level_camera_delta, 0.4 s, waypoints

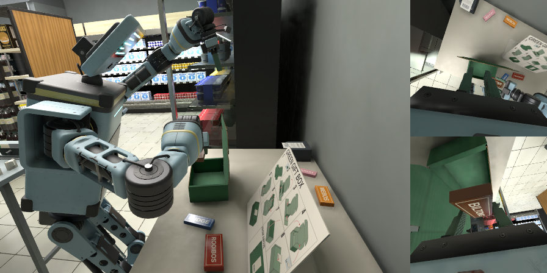R -59 380 841, 6 75 66, -100 1 8, 57. L 55 69 1011, 26 97 1, 2 0 -100, 25. Base. Camera 604, -3 35 94, 100 7 0

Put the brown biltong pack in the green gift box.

R523613602499493501490 L500500500 B500500500
